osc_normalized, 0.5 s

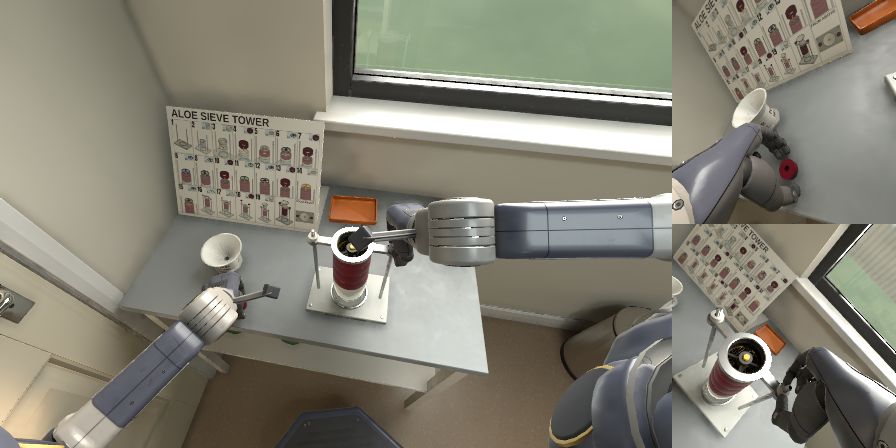R 402 -142 220, 1 0 -100, 100 1 1, 5, tips 18 32 106, 18 60 108, 6 45 64, -10 42 57, -22 41 52. L 416 193 17, 0 0 -100, -97 -26 0, 44, tips 15 -17 124, 24 -76 125, 7 -76 125, -10 -40 66, -21 -39 60. Base. Head -5 52. Camera 108 -7 683, 62 -6 -78, -9 -100 0

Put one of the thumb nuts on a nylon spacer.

[0.001, 0.000, 0.008, 0.000, 0.000, 0.000, 0.89, -0.001, -0.019, 0.009, -0.005, 0.037, 0.016, 0.000, 0.000, 0.000, 0.000, 0.000, 0.000, 0.000, 0.000, 0.000, 0.000, 0.000, -0.004, 0.000, 0.000, 0.000, 0.59, -0.001, -0.077, 0.000, 0.000, 0.076, 0.000, 0.000, 0.076, 0.000, 0.000, 0.000, 0.000, 0.000, 0.000, 0.000, 0.000, 0.000, 0.000, 0.000, 0.000]
